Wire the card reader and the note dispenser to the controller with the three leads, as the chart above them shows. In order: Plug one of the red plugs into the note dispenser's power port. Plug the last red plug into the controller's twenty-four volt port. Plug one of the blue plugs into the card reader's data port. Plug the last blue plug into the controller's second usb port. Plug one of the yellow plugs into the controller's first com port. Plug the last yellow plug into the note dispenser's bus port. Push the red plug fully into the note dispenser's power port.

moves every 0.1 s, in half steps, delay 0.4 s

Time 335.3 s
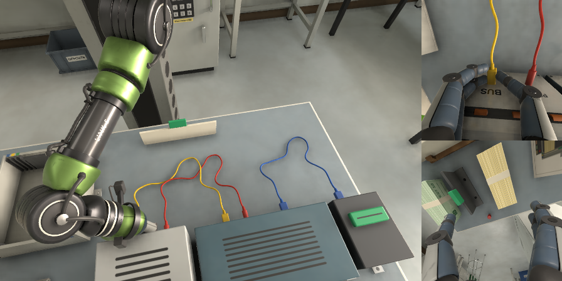C558 R298618275500600500491500400126t500425646i512574647m488574647e336536330 L458645276496600499599504514010t500514645i512486647m488487647e470562352

Lt500503500i500497500m500497500
Lt500504500i500496500m500496500
Lt500507500i500494500m500494500
Lt500504500
Lt500503500
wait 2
L502498502
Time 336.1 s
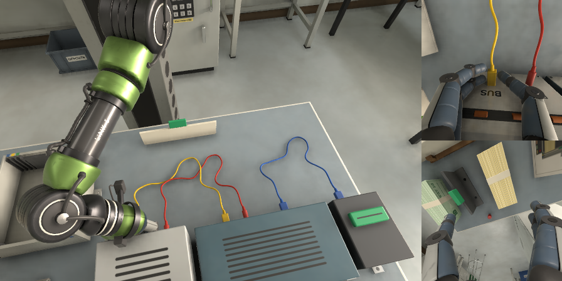C558 R297618276500600500491500400126t500425646i512574647m488574647e336536330 L457645276496600499599504514021t500520645i512481647m488482647e470562352

L502494502
L501478506
L505462509
L526452513498498498500
L554456519495498495500
L580472520493496493500
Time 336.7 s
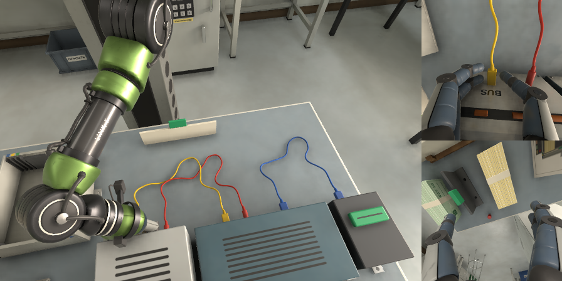C558 R297618275500600500491500400126t500425646i512574647m488574647e336536330 L457644276496600499599504514027t500523645i512478647m488479647e470562352

L590492520491496493500
L573518511
L548540504497496496500
L521548497498498498500
L508546497
